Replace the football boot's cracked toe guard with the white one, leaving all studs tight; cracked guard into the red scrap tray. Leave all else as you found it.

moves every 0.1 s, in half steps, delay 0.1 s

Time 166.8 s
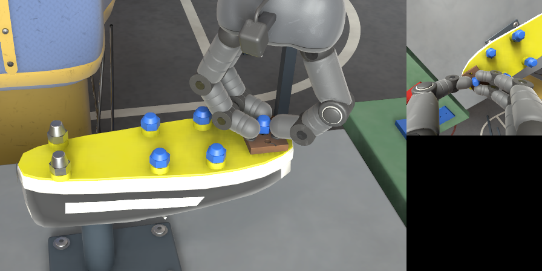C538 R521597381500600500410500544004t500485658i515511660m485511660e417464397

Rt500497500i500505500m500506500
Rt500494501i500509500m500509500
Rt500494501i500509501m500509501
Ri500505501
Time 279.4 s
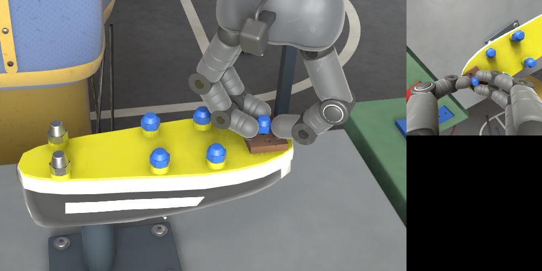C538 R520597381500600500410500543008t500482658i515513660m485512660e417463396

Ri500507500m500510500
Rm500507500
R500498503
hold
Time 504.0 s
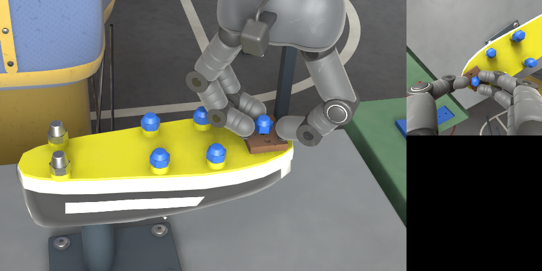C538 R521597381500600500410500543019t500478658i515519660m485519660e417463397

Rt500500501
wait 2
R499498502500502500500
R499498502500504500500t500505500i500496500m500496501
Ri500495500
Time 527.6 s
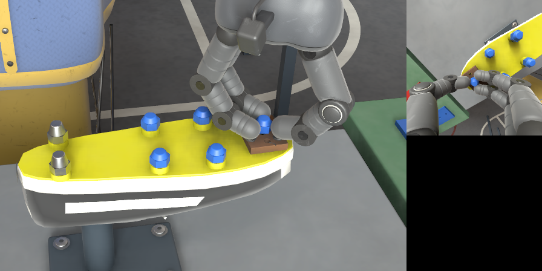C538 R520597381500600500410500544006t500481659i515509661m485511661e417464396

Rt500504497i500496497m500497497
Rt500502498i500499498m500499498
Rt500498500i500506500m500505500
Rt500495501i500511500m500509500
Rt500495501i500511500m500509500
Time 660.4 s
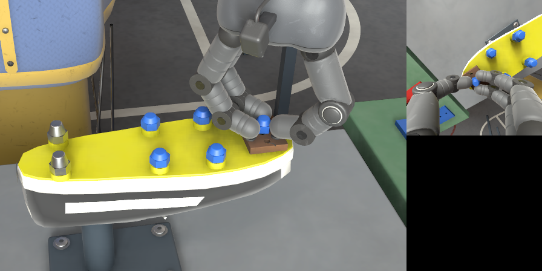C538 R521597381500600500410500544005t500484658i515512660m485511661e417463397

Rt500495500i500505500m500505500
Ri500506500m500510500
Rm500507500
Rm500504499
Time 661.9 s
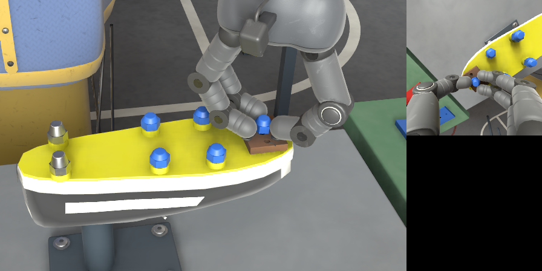C538 R521597381500600500410500544008t500484659i515514660m485515660e417463397

Ri500495500m500495500
Ri500499500m500495500
Rm500495500
Rt500502499i500498499m500499499
R502498501500498500500t500504498i500497498m500498498
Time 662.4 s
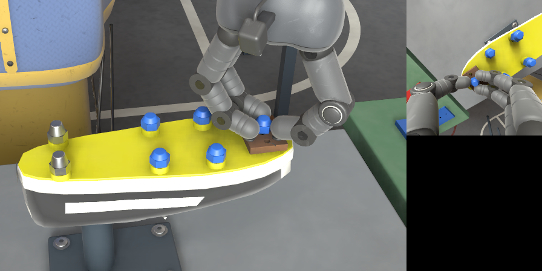C538 R520597381500600500410500544007t500482659i515511661m485511661e417463397

Rt500504498i500496498
Rt500501499i500500499m500500499
Rt500497500i500506500m500505500
Rt500494501i500510500m500509500
Ri500510500m500509500
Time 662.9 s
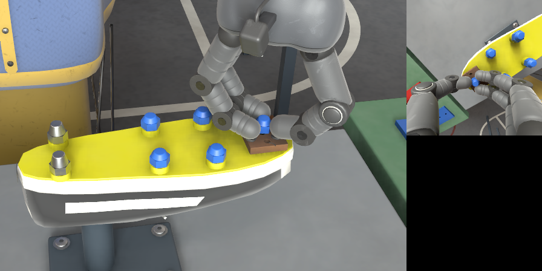C538 R521597381500600500410500544007t500483658i515511660m485513660e417463397

hold
Ri500503500m500502500
hold
hold
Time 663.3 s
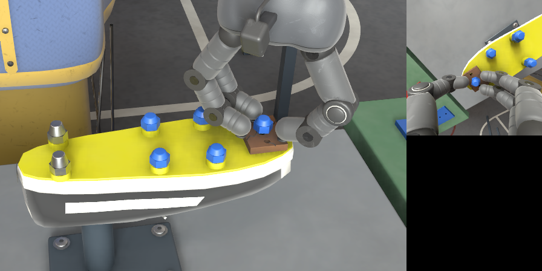C538 R521597381500600500410500544021t500478659i515521660m485521660e417463397

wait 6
R500498503500502500500t500505500i500496500m500496500
Rt500506500i500495500m500495500
Ri500495500m500495500
R499498502t500504500i500495500m500495500
Rt500503500i500495500m500495500
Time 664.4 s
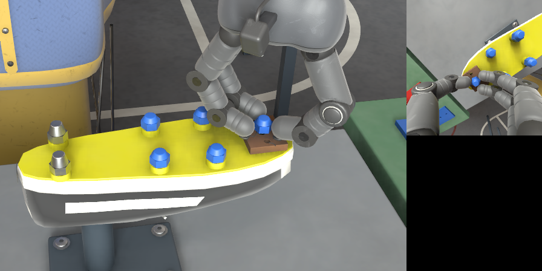C538 R521597381500600500410500544011t500483659i515517660m485517660e417463397

Rt500498500i500495500m500495500
Ri500495500m500495500
Ri500499500m500494500
Rt500501499m500499499
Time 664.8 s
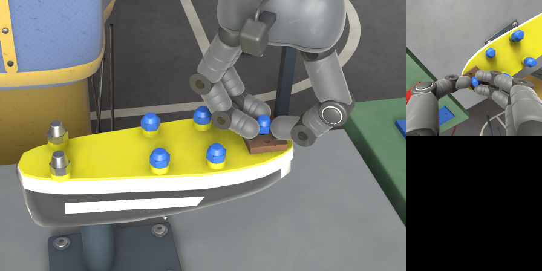C538 R520597381500600500410500544007t500482659i515511660m485511661e417463397

Rt500504498i500499499m500499498
R502498501500498500500t500505497i500497498m500498497
Rt500504498m500497498
Rt500501499i500500499m500500499
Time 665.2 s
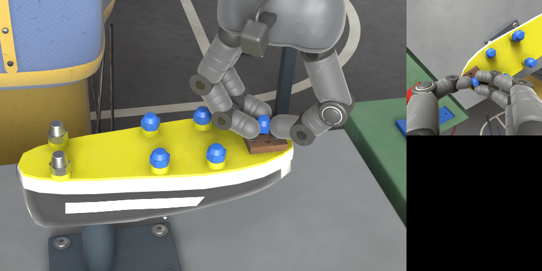C538 R521597381500600500410500544004t500484658i515511660m485511660e417463397

Rt500497501i500506500m500505500
Rt500494501i500509500m500509500
Rt500494501i500509501m500509500
hold
Ri500502500m500502500
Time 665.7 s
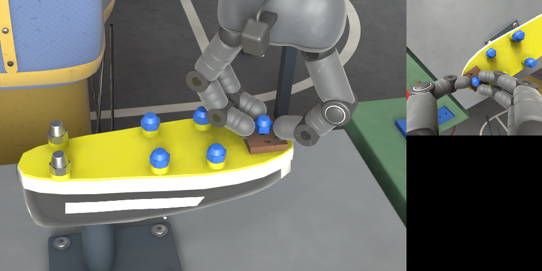C538 R521597381500600500410500544018t500479659i515520660m485520660e417463397

hold
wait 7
R499498502500502500500t500505500i500496500m500496500
Rt500506500i500495500m500495500
R499498502498502499500m500495500
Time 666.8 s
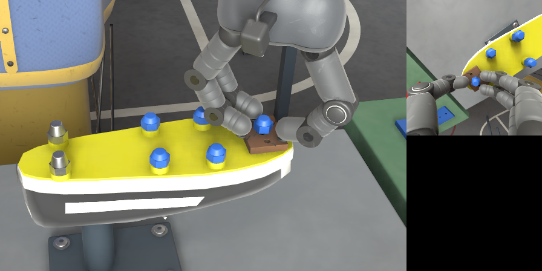C538 R521597381500600500410500544017t500480659i515519660m485519660e417463397

Rt500504500i500495500m500495500
Rt500503500i500495500m500495500
R500498503t500498500i500495500m500495500
Ri500495500m500495500
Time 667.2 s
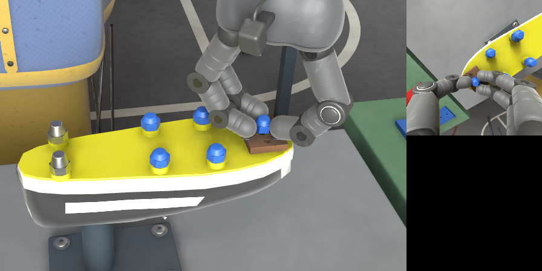C538 R520597381500600500411500545008t500484659i515514660m485514660e417463397

Ri500499500m500495500
Rt500501500m500498500
R502498501500498500500t500503499i500499499m500499499
Rt500505498i500497499m500498498
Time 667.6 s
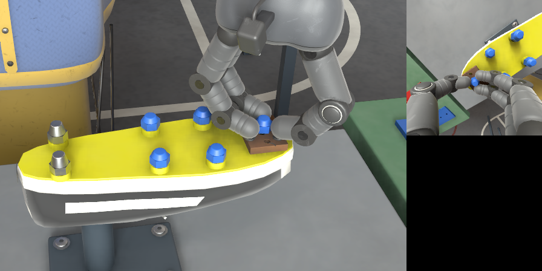C538 R520597381500600500411500545007t500482659i515511660m485511661e417463397

R499498502500498500500t500505497i500497498m500497497
R499498502t500501499i500500499m500500499
Rt500497500i500506500m500505500
Rt500494500i500509500m500509500
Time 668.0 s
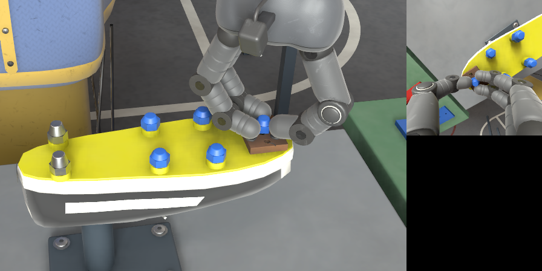C538 R520597381500600500410500544004t500484658i515511659m485511660e417463397

Rt500494500i500509500m500509500
hold
hold
hold
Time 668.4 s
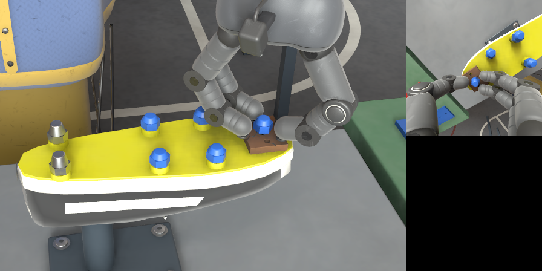C538 R520597381500600500410500544020t500478658i515520659m485520660e417463397

Rt500500501i500500501
Rm500499500
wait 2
R500498503
R502498501500502500500t500504500i500495500m500496500
Rt500505500m500495500
R500498503500502500500t500505500i500494500m500495500
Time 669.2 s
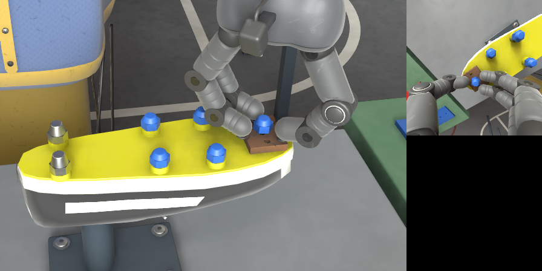C538 R521597380500600500410500544015t500481659i515517660m485518660e417463397

Rt500504500i500494500m500495500
Rt500503500i500495500m500495500
Rt500503499i500494499m500495500
Rt500499499i500500499m500495500
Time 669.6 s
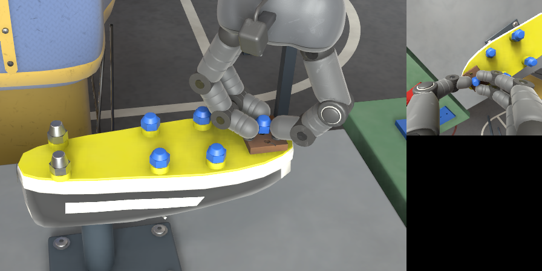C538 R521597381500600500411500545006t500484659i515513661m485513660e417463397

Rm500495500
Rt500501499i500498499m500499499
R502498501500498500500t500504499i500496499m500499498
Ri500495499m500498498
R499498502500498500500i500497499m500498499
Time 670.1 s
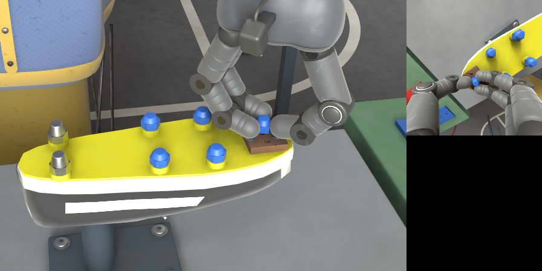C538 R521597381500600500410500544004t500485658i515512660m485511660e417463397

Rt500499500i500500499m500499500
Rt500498500i500502500m500501501
Rt500497500i500503500m500502500
Rt500496500i500504500m500504500
Rt500495500i500505500m500505500
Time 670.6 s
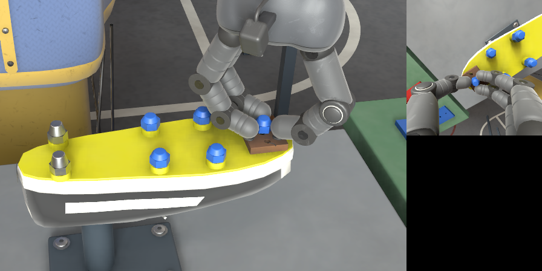C538 R521597381500600500410500544009t500482659i515514660m485513660e417463397

Rt500496500i500507500m500510500
Rm500507500
Rm500504500
Ri500501500
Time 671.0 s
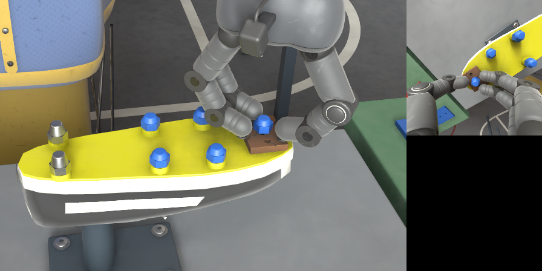C538 R521597381500600500410500544021t500478659i515521660m485521661e417463397

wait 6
R502498501500502500500
Rt500505500i500496500m500495500
R500498503500502500500i500495500m500494500
Rt500505500i500495500
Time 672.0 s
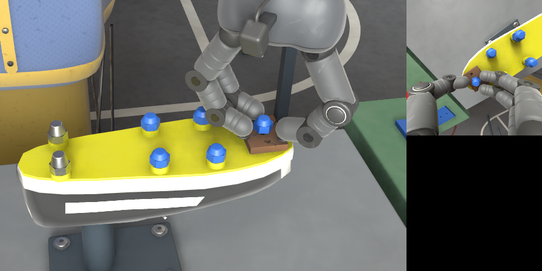C538 R521597381500600500410500545014t500481659i515518660m485518661e417463397

Rt500503500i500495500m500494500
Rt500503500i500495500m500494500
Rt500503500i500495500m500494500
Rt500504500i500499500m500494499
